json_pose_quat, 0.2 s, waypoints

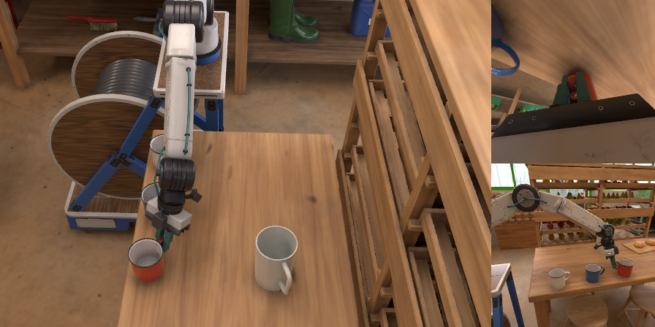R 203 -877 813, -20 -28 -94, 83 -56 0, 13. Camera 394 -1706 2012, 2 69 -73, 100 1 3
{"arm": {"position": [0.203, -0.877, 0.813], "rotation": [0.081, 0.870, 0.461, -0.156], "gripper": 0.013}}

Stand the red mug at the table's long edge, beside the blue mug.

{"arm": {"position": [0.203, -0.877, 0.805], "gripper": 0.035}}
